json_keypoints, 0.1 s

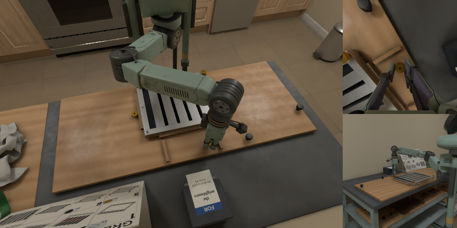R 774 32 940, 0 0 -100, 86 -52 0, 23. Base. Camera 1026 -164 1556, -54 12 -84, 24 97 -1
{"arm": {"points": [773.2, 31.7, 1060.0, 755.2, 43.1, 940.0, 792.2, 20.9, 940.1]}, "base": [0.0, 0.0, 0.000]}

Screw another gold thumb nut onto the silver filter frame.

{"arm": {"points": [763.5, 8.9, 1087.0, 746.7, 13.5, 967.0, 781.1, 5.2, 967.0]}, "base": [-0.1, 0.0, 0.000]}
